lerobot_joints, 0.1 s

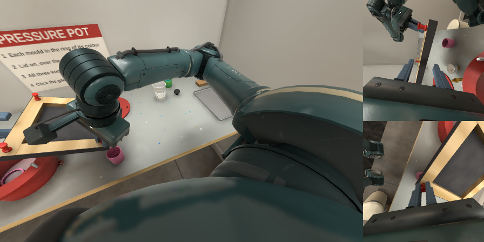R joints 87 29 -74 129 74 -93 -15, 371 -27 182, 36 22 -91, 85 33 41, 12. L joints 100 33 -117 56 1 89 -17, 526 125 227, -36 -88 -31, 18 26 -95, 50. Torso joints 386. Base. Head -42 47. Camera 89 -53 464, 51 -46 -73, -67 -74 0
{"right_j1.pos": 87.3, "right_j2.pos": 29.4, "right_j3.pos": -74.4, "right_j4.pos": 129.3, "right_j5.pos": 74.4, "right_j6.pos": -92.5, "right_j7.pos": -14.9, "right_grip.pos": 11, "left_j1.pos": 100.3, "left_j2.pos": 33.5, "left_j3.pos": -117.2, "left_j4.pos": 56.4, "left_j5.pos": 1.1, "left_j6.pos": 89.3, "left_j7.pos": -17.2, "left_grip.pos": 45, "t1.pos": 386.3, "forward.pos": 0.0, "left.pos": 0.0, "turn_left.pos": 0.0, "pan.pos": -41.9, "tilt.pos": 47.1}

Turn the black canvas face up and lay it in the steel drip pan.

{"right_j1.pos": 87.3, "right_j2.pos": 29.5, "right_j3.pos": -74.4, "right_j4.pos": 129.5, "right_j5.pos": 74.0, "right_j6.pos": -92.5, "right_j7.pos": -14.7, "right_grip.pos": 0, "left_j1.pos": 100.3, "left_j2.pos": 33.6, "left_j3.pos": -117.0, "left_j4.pos": 57.7, "left_j5.pos": 1.0, "left_j6.pos": 87.9, "left_j7.pos": -17.3, "left_grip.pos": 45, "t1.pos": 386.3, "forward.pos": -0.1, "left.pos": 0.0, "turn_left.pos": 0.0, "pan.pos": -41.9, "tilt.pos": 47.0}
